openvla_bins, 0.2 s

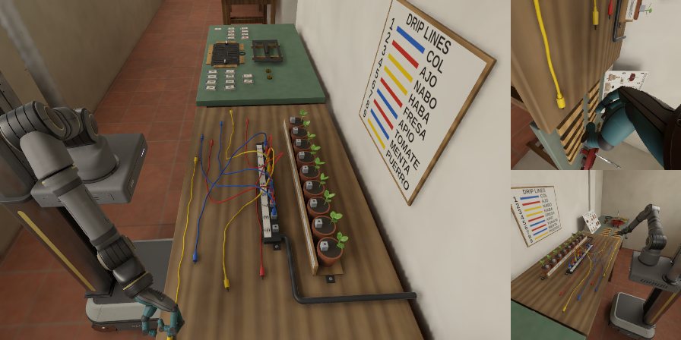R -210 376 646, -3 100 -9, 100 4 6, 12, tips 15 22 91, 14 57 92, 5 36 62. Base. Camera 1613, 0 -71 -70

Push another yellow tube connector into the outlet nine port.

128 140 144 127 125 126 37 128 128 128 128 128 128 128 128 128 128 128 128
